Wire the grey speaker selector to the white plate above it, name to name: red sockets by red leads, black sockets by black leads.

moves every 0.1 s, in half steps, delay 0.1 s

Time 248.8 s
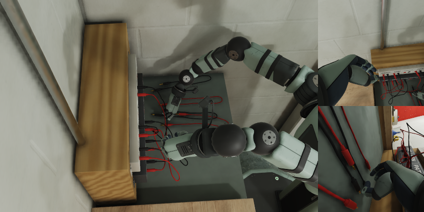C560 R504836434450586503487496401010t514524590i515556591m505537562r491534555e574742450 L508695339492580560590479539008t513471605i518450605m503450605r490449602e601682303

R466504497499498513500
R485502498
hold
hold
hold
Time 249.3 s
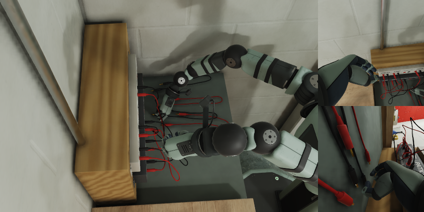C560 R497838434444583502488495401010t514524590i515556591m505537562r491534555e572751449 L508695339492580560590479539008t513471605i518450605m503450605r490449602e601682303

R502506499500496500500
R500516500
R500520500500498500500
R501516498t500501500i500499500
R503508497t500505500i500495500
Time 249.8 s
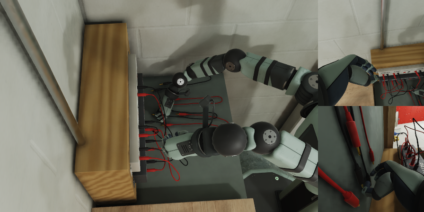C560 R497841434444583501491494401010t514524590i515556591m505537562r491534555e573756448 L508695339492580560590479539008t513471605i518450605m503450605r490449602e601682303

R505504497
Ri500495500
Ri500495500
Ri501495500
Rt501497500i500499500
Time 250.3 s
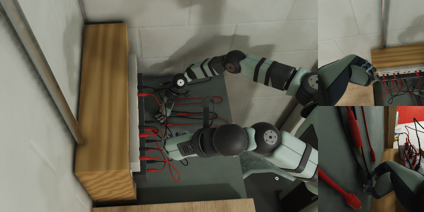C560 R497842434444583500491494401003t514528590i515550592m505537562r491534555e573758448 L508695339492580560590479539008t513471605i518450605m503450605r490449602e601682303

R504504501t501501499i500497498
Rt501505497i501494496m500500497r500500497
Rt502508497i502492496
hold
Rt502508497i502492497m500500497r500500498
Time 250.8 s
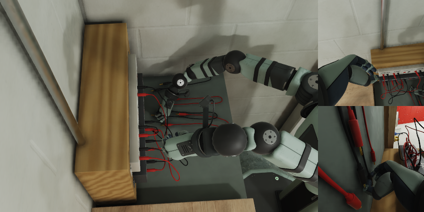C560 R497842434444583500491494401002t514528589i516549591m505537559r491534553e573758447 L508695339492580560590479539008t513471605i518450605m503450605r490449602e601682303

Ri501491497r500500498
Rm500500497r500500498
Rt501509496i500491496m500500497r500500498
R504502501t502511495i501490495r500501498
R508486498t502512494i502488494m500500498r500501498
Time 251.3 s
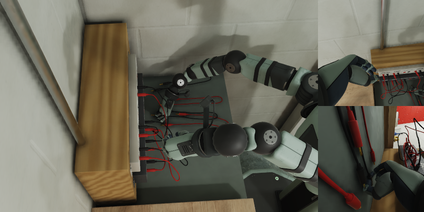C560 R497842434444583500491494401002t514528590i515549591m505537555r491534550e573758448 L508695339492580560590479539008t513471605i518450605m503450605r490449602e601682303

R515468496t503513494i503488493m500501498r500501498
R541462491501504496500t502512494i502488493
R574468489502508491500t502508496i502492496r500501499e511410520
R592474488503510487500t501507497i501493497r500501499
R598478488502512485500t501509496i500492496
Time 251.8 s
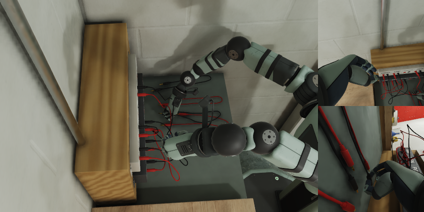C560 R508835432448585504486496401002t514528590i517548592m505538553r491536547e574742451 L508695339492580560590479539008t513471605i518450605m503450605r490449602e601682303

R600482488500512485500t501510495i501491495
R597480484500512485500t502512494i503489493
R578460475500516485500t502513494i503488493
R557438464499520488500t502514493i503487492
R534422456499524490500
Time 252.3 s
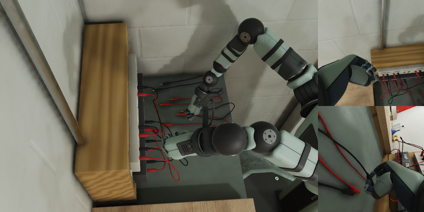C560 R532827428460591511472499404001t514529590i515548592m505538553r491536547e581722453 L508695340492580560590479539008t513471605i518450605m503450605r490449602e601682303

R514412453500528492500
R502408454498528492500
R496414462498524492500t502511494i503489493
R480442489502506501500t502510495i502490494
R467472515507486511500t501506497i501494496m500500499
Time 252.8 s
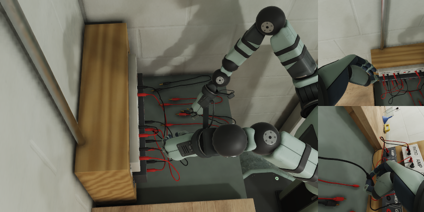C560 R534804418469593518451500413001t514529590i515548592m505538553r491536547e589698442 L508695339492580560590479539008t513471605i518450605m503450605r490449602e601682303

R461494533508474514500i501494497
R458504538507472517500
R458506538505472519500i502493496
R457504534505470519500m500500501
R445502525504470515500
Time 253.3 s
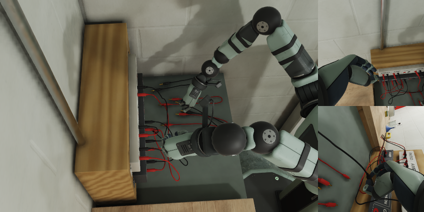C560 R522803427452586514473500404002t514529590i516548592m505538552r491536547e588702446 L508695340492580560590479539008t513471605i518450605m503450605r490449602e601682303

R429500515503472510500i500494497
R419500505501472504500i500493496
R416502495501474502500t501508496i500492495
R426502495501478502500t501510496i501490495
R441502497501482502500t501511495i502489494
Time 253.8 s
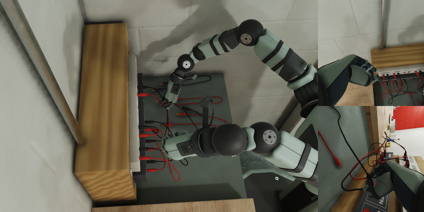C560 R501805429445583501499501400002t514529590i515548592m505538553r491536547e578717447 L508695339492580560590479539008t513471605i518450605m503450605r490449602e601682303

R461506500501490502500t502512494i503487493
R480512501t502514492i503486491
R494508502t502512494i501488492
Rt502508496i502491495m500500499
Rt501506497i501493496
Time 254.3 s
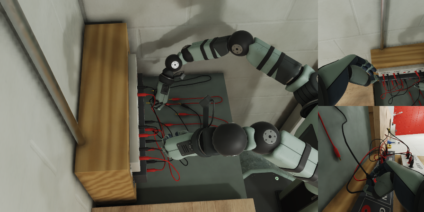C560 R493807430444583497506501400001t514529590i515548592m505538553r491536547e573730446 L508695339492580560590479539008t513471605i518450605m503450605r490449602e601682303

hold
hold
hold
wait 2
R500500494
R496504493
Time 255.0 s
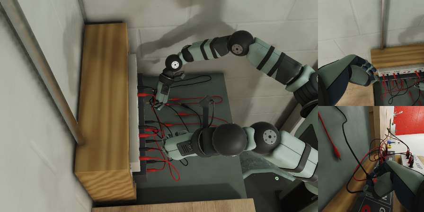C560 R493807430444583497506501400002t514528590i515548592m505538552r491536547e573730447 L508695339492580560590479539008t513471605i518450605m503450605r490449602e601682303

R496506493
R497504495
R493500496500500500500
R493498496
R495496497
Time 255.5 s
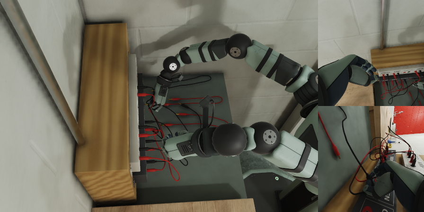C560 R490809429444583497506501400002t514528590i515548592m505538552r491536547e571733446 L508695339492580560590479539008t513471605i518450605m503450605r490449602e601682303

hold
R501498498
hold
hold
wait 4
R499488496
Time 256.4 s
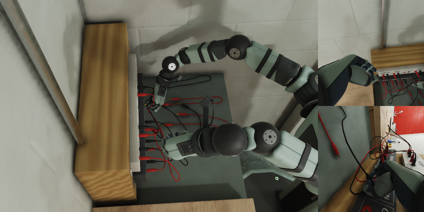C560 R489809429444583497506501400002t514528590i515547592m505538552r491536547e571734445 L508695339492580560590479539008t513471605i518450605m503450605r490449602e601682303

R495478495
R492482494t501508497i501492496m500500501
R488490495t501509496i502491495
R487496497t500511495i502490494
R491498498t501512494i503488493
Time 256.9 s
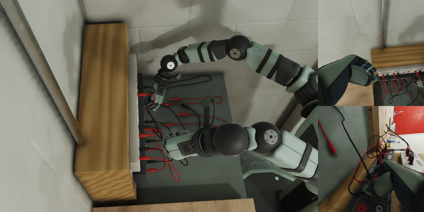C560 R488806428444583497506501400002t515528590i515548592m505538553r491536547e571734445 L508695339492580560590479539008t513471605i518450605m503450605r490449602e601682303

Rt501514493i503487492
Ri503487492
R499496498t500510495i502491494m500500502r500499502
Rt499502499i500501498m500500505r500498505
Rt498496500i499507499m500499508r500499505
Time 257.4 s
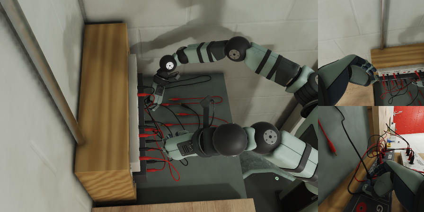C560 R487806428444583497506501400002t516528590i515548592m505538554r491536548e570735444 L508695339492580560590479539008t513471605i518450605m503450605r490449602e601682303

Rt498494501i499508500m500499507r500499505
Rt498494501i499507501r500499505
Rt500497500i500503500
Rm500500501
Rt500501500i500499500
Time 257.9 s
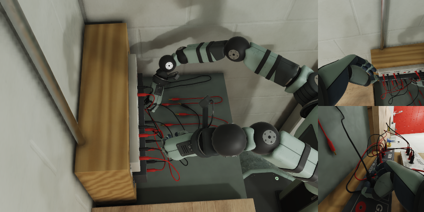C560 R486806428444583497506501400011t514523590i515556591m505536562r491534555e570735444 L508695339492580560590479539008t513471605i518450605m503450605r490449602e601682303

hold
R505498497
R512498499
R520496499t500501500i500498500
R527496501t500501499i500498499
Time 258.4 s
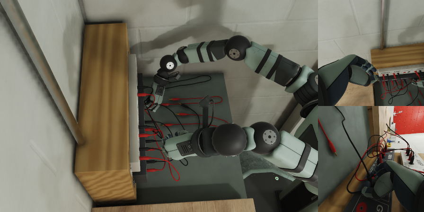C560 R488806428444583497506501400010t514523591i514556592m505536562r491534556e571734445 L508695339492580560590479539008t513471605i518450605m503450605r490449602e601682303

R529496501t501506498i501494498m500500498r500500498
R520496499t500501500i500499500m500501500r500501500
Rt501504499i501496499m500500499r500500499
Rt500498501i500502501m500500501r500500501
hold
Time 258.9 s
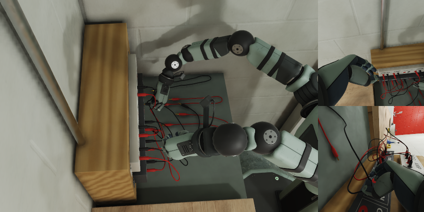C560 R492806429444583497506501400004t515527589i515551591m505537561r491534555e573729446 L508695339492580560590479539008t513471605i518450605m503450605r490449602e601682303

hold
hold
R503498495t500502500i500498500
R502500493t500505500i500495500
hold
Ri501495500
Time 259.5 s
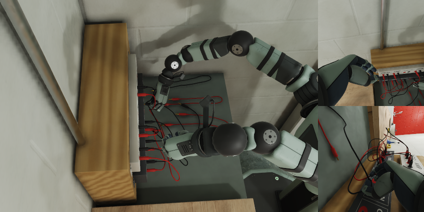C560 R492806428444583497506501400004t515527590i515552591m505536562r491534556e572729446 L508695339492580560590479539008t513471605i518450605m503450605r490449602e601682303

Rt500502500i501495500
Rt500497500i501495500
Ri500495500
Rt500504498i500496498
Rt501515493i502489492m500500498r500500498
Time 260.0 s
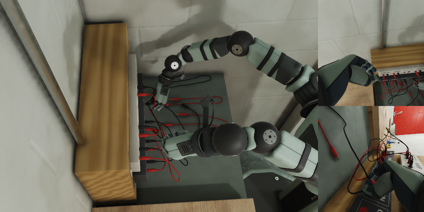C560 R492806428444583497506501400000t515528590i516544592m505536562r491534556e572729446 L508695339492580560590479539008t513471605i518450605m503450605r490449602e601682303

Rt503524486i504482485m500500497
Rt504525483i505479482r500500497
R501498498t504525482i505479481m500500497
R498498499t504525482i505478480r500500498
R493496498t504525481m500500497r500500498
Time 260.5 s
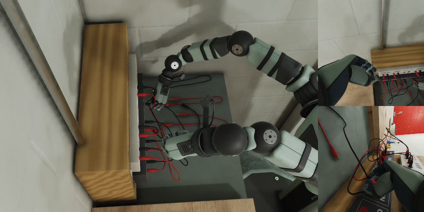C560 R492806428444583497506501400000t515530591i516545592m505537559r491534553e572729446 L508695339492580560590479539008t513471605i518450605m503450605r490449602e601682303

R489494497r500500498
R482496494
R476496494t503526481m500500498r500500498
R474494495
R480492495t503523485m500500498r500501498
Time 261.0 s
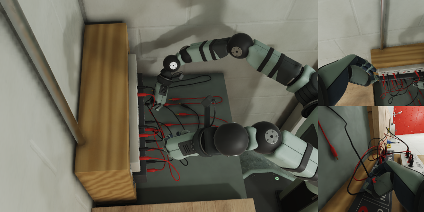C560 R491806428445583497506501400000t516532589i516544591m505537556r492534550e571732445 L509695339492580560590479539008t513471605i518450605m503450605r490449602e601682303

hold
hold
Ri505479483m500501499r500501499
hold
R486492493t502522485
R493494496t501515491i503487490m500500502r500500502
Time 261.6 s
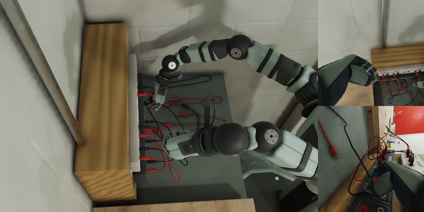C560 R490806428445584497506501400000t516532589i516544591m505537553r491536548e571734445 L509695340492580560590479539008t513471605i518450605m503450605r490449602e601682303

R499498498t499501499i500501498m500500505r500498505
R501498498t498492502i498511501m500498507r500498507
R503494495t498491502i498512501m500500504
R505492497t498491503i498512502m500500502r500500503
R510488499t499496501i499504501m500500503
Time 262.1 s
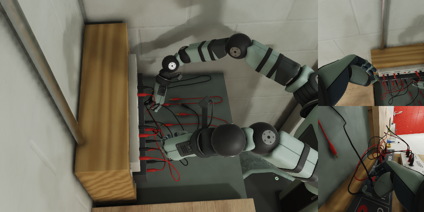C560 R489806428444583497506501400008t515525590i515554591m506536559r492533554e571732445 L507695339492580560590479539008t513471605i518450605m503450605r490449602e601682303

R521482501t500499500r500500501
R532478504499502498500t500502500i500498500
R552484509500506494500t501505500i501495500e527454516
R572494514499512490500i501494500e536444517
R586500519500518485500i500495500
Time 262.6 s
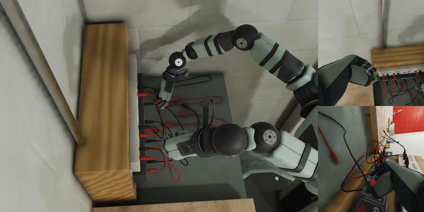C560 R499803430447585499502500400007t514525591i515554592m506536562r492534555e575723447 L508695339492580560590479539008t513471605i518450605m503450605r490449602e601682303

R591504523499522482500i501494500
R591508523497524482500t500501500
R589514524497524482500t499502500
R581530526496524486500t500503499
R567548526498524492500t500500499i500499499
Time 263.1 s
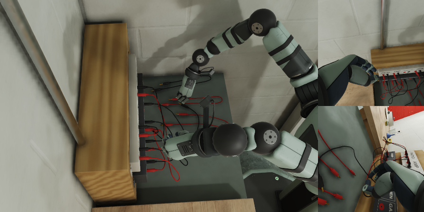C560 R523806437461592507480499402001t514528591i516547592m506536562r492534556e587709451 L508695339492580560590479539008t513471605i518450605m503450605r490449602e601682303

R545570523499526502500t500504497i500496497m500500499r500500499
R526584520501530510500t501505497i501495496m500500498r500500498
R514586515501530512500t500502499i500499499m500500499r500500499
R507580513503526512500t500497501i499506501m500500501e494574531
R498566509504516515500t499494502i498509502r500500501
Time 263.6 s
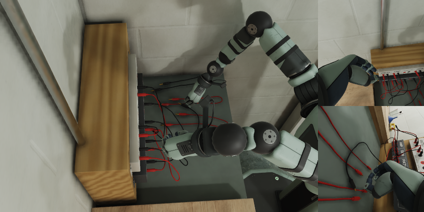C560 R532827443460590517455497411000t515532588i516544589m506536561r492534554e588719459 L508695340492580560590479539008t513471605i518450605m503450605r490449602e601682303

R491552506505510519500t500494502
R486534502507504517500i499504501r500500501
R483518498506502513500
R489504497502500508500
hold
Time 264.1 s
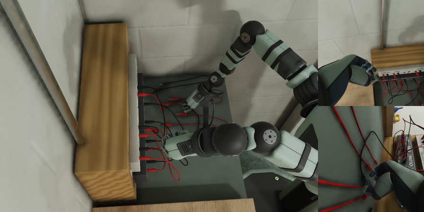C560 R529838445449583524450495414006t515526591i515553591m506536562r492534555e586735463 L508695339492580560590479539008t513471605i518450605m503450605r490449602e601682303

R501496498501500502500
hold
hold
R501508502499498498500
R501516502499496498500
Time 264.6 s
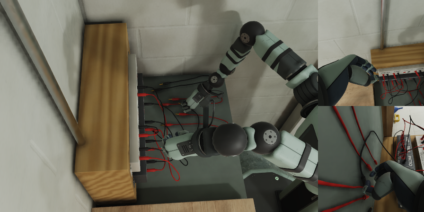C560 R528839445449582524451494413006t515526591i515553591m506536562r492534555e586736463 L508695339492580560590479539008t513471605i518450605m503450605r490449602e601682303

R501518502501496498500
R502514499t500503500i500498500
R501508498500500500500t500506500i501495500
Rt501505500
R502504499t501498500i500497500
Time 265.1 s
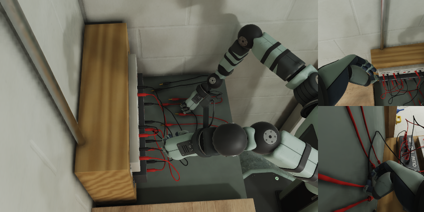C560 R528842445449583523452495412002t514529590i515551592m506536562r492534555e585739462 L508695339492580560590479539008t513471605i518450605m503450605r490449602e601682303

Rt501502498i500496498
R504506501t502506497i501493497m500500498r500500498
Rt502510496i502491495m500500497
Rr500500497
Rm500500497
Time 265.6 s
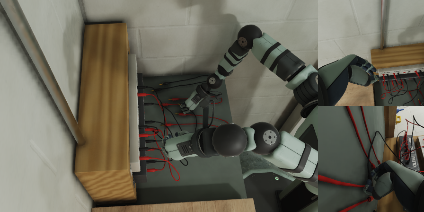C560 R528842445449583523452494412001t514529590i516549591m506536560r492534554e584739462 L508695339492580560590479539008t513471605i518450605m503450605r490449602e601682303

R504500501t502511495i501490495r500500498
R506484500t503512494i502488494m500500497r500500498
R506460498t503513494r500500498
R508430498499496496500t502509496i502492496m500500497r500500498
R512408499497490490500t501505498i501495498r500501498
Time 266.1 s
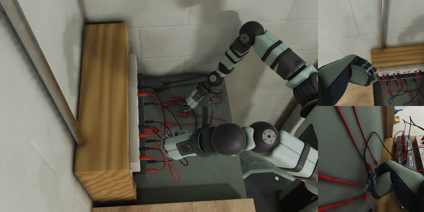C560 R528836445450583523452495412000t514529590i515548591m506536556r492534550e586735462 L508695340492580560590479539008t513471605i518450605m503450605r490449602e601682303

R514398498496484485500t501506497i501494497m500500498r500501498
R515394500497482480500t501508496i501493496m500501499r500501498
R513392503499482480500t501509495i501492495m500501499
R511392503499484480500t502511495i502491495r500501499e534422470
R503392503497484482500t502512494i502489494m500501499e533438475
